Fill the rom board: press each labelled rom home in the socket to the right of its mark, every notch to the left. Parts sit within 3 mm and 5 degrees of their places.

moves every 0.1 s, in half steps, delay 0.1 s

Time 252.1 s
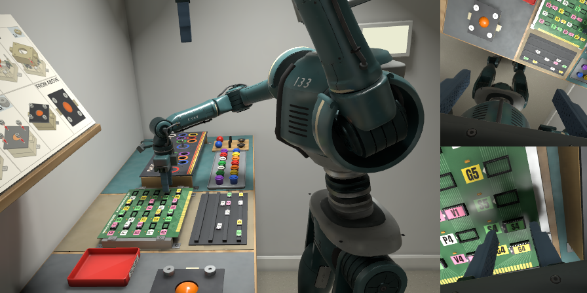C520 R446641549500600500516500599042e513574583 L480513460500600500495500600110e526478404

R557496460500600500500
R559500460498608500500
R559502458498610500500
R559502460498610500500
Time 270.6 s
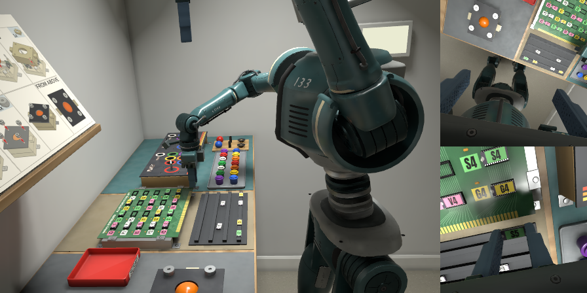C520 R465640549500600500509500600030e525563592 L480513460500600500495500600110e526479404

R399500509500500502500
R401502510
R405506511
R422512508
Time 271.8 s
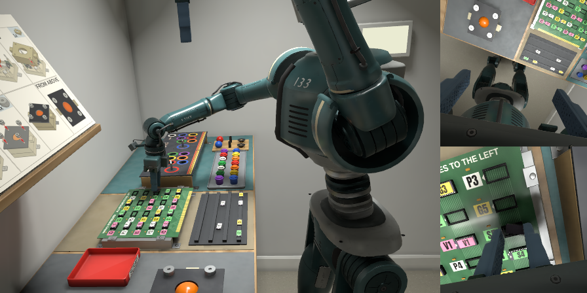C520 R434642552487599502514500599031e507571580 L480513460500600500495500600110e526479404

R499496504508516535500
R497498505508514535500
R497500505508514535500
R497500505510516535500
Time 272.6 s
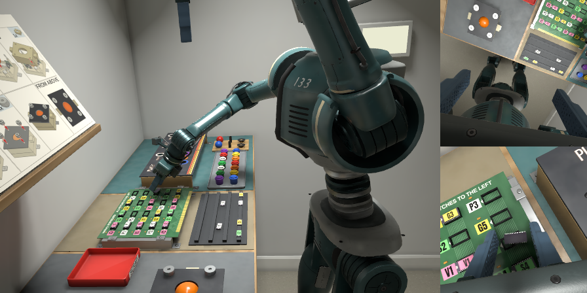C520 R433641554444580521535500594042e519572587 L480513460500600500495500600110e526479404

R498502500507508516500
R498502500507508514500e482482498
R500502500506504512500e474468498
R499496504503502507500
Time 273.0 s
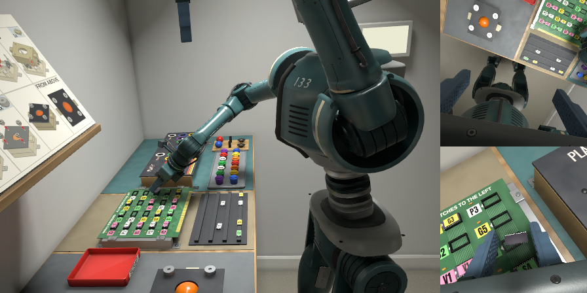C520 R433642553436572528540500592042e518573587 L480513460500600500495500600110e526479404

hold
hold
R500502500
R499508498e486486497
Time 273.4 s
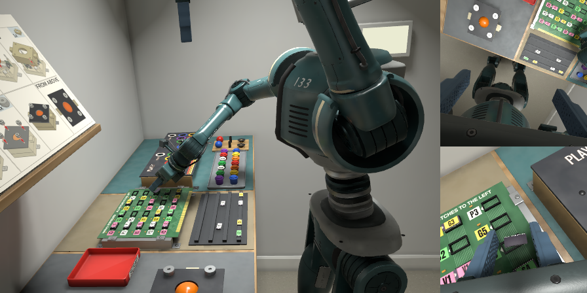C520 R433641554435570529540500592042e517570587 L480513460500600500495500600110e526479404

R499514498e477474495
R498510500e477474495
R502510500e482480496
hold
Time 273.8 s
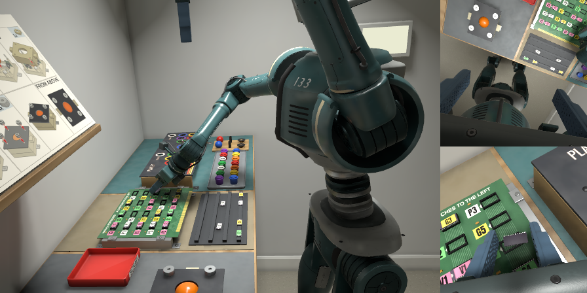C520 R433644554435570529540500592042e513566586 L480513460500600500495500600110e526479404

hold
hold
R500502500500500498472
hold
hold
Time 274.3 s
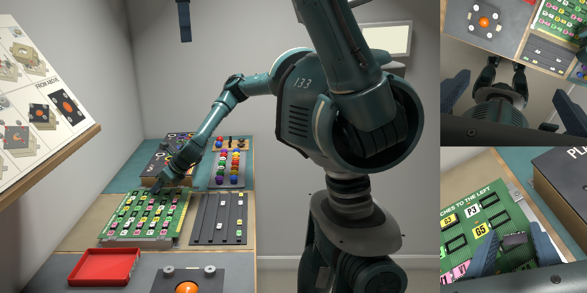C520 R433644553435570528540500592040e512565585 L480513460500600500495500600110e526479404

hold
hold
hold
R500494502
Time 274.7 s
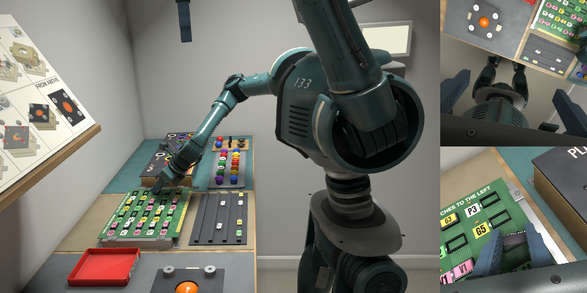C520 R433644553435571528540500592030e512565585 L480513460500600500495500600110e526479404

R500480502
R503472497497506495500
R513480489492514484500
R520488484487522476500
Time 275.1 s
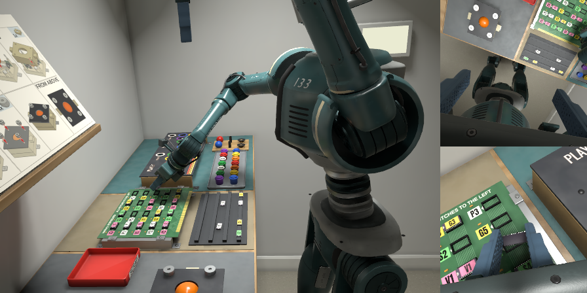C520 R434640553438573529543500590030e512564586 L480513460500600500495500600110e526479404

R525492481484524474500
R527494480484524474500
R529494480483524476500
R532494477481524477500
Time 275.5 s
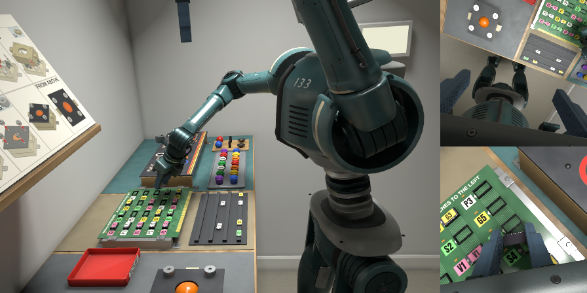C520 R439639549458586530558500582030e509562585 L480513460500600500495500600110e526479404

R535498475479524477500
R537498474479524477500
R539498472478524478500
R542500471478524480500
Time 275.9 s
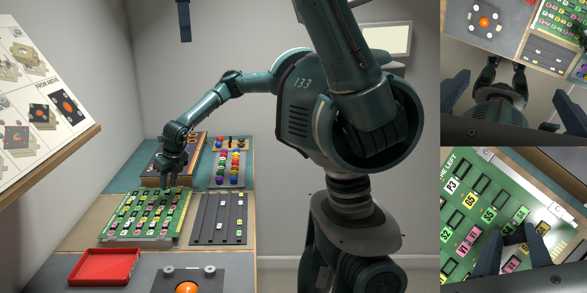C520 R447638544478595522571500570030e508561584 L480513460500600500495500600110e526479404

R544502471476524480500
R544502471476524480500
R544504469475524482500
R544504469475524484500
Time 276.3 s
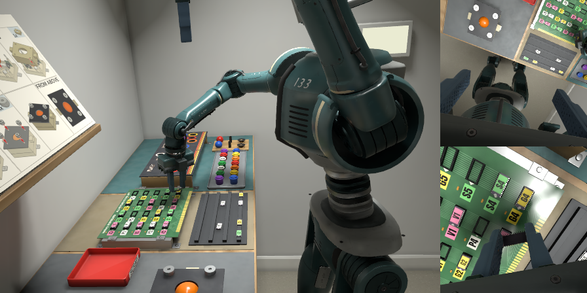C520 R456638538495600508582500557030e510561585 L480513460500600500495500600110e526479404

R544506469473524485500
R544508469472524487500
R544508471472524487500
R544508471472524487500
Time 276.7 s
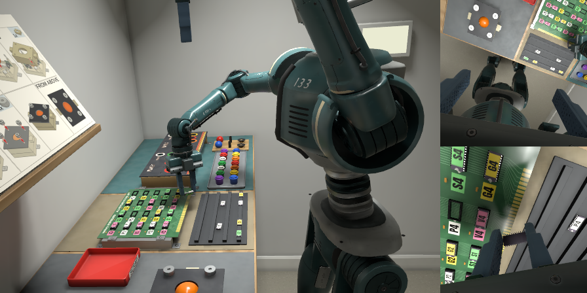C520 R465639532505599489591500541030e514562587 L480513460500600500495500600110e526479404

R542510471472524489500
R539512472471524491500
R539512474469524493500
R537512476468524495500
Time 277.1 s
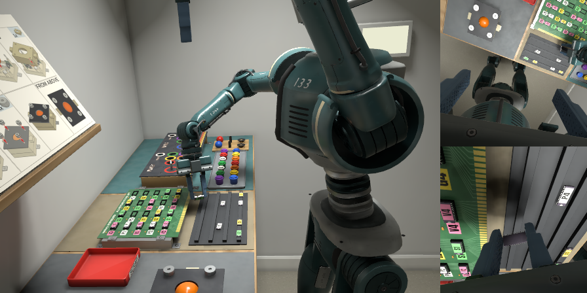C520 R474642526508594467597500524030e521562591 L480513460500600500495500600110e526479404

R534512477470524497500
R532512479470524497500
R529514480470524497500
R526514484469524499500
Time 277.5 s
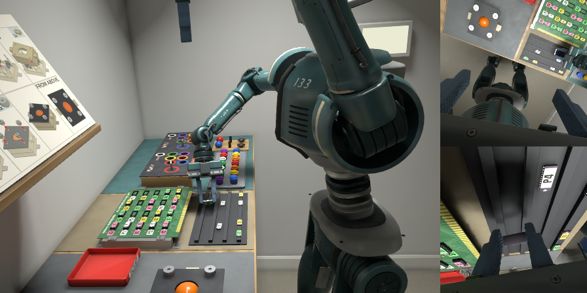C520 R481644521503584446600500506030e529562594 L480513460500600500495500600110e526479404

R522514485469524501500
R516510492477520501500
R507506496
hold
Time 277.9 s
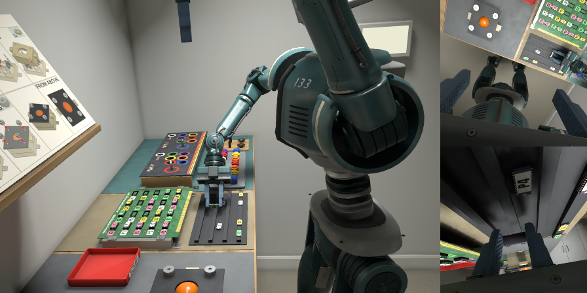C520 R486647519494573432600500491030e534561596 L480513460500600500495500600110e526479404

hold
hold
R502510500496500501500
R504518501
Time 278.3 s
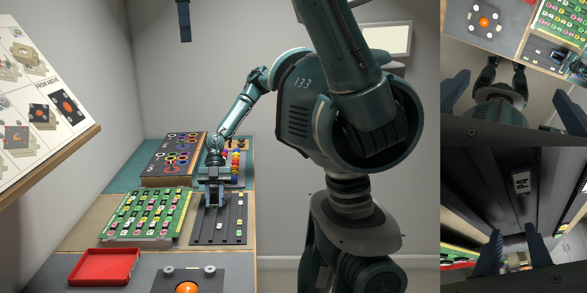C520 R486647518494573432600500491030e534561596 L480513460500600500495500600110e526479404

R502520500496500501500
R500512498
R500508498
R500504500500500500513
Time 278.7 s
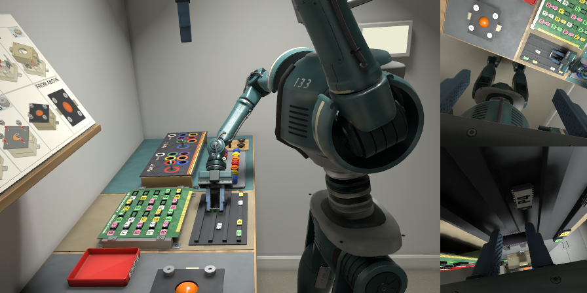C520 R486650518494571430600500491030e534563595 L480513460500600500495500600110e526479404

hold
hold
hold
R500498500
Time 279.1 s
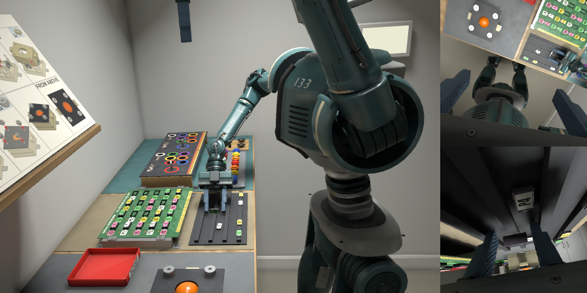C520 R486651518494571430600500491043e534564595 L480513460500600500495500600110e526479404

R500494500
R500490500504500499500
R502492499517500498500
R502494499530500497500
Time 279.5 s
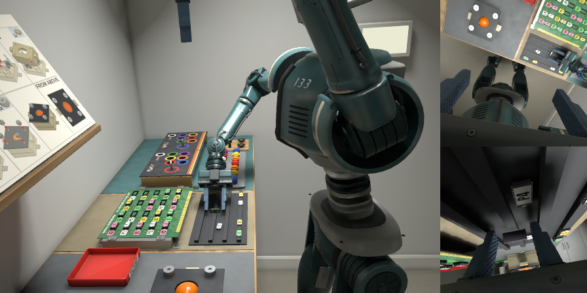C520 R486649518494572431600500491043e534563595 L480513460500600500495500600110e526479404

R500494498536500496500e478486497
R500494498538500495500
R498494500540500495500
R500496500540500495500
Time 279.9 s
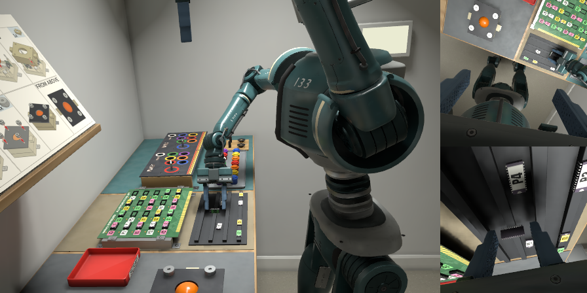C520 R486648518496588452600500492043e530561595 L480513460500600500495500600110e526479404

R500496500540500497500
R500496500540502497500
R498496500538502497500
R500496498538500495500
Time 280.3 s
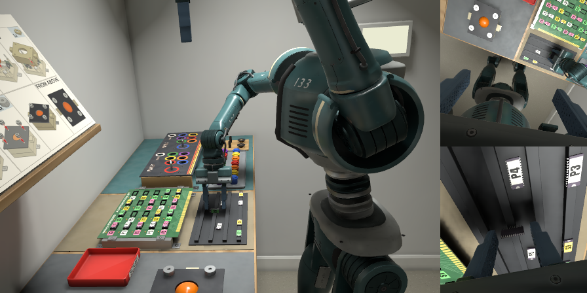C520 R486647518498598479600500491043e522563591 L480513460500600500495500600110e526479404

R500496498540500495500
R500496498540500497500
R500498500540500497500
R500498500538500495500
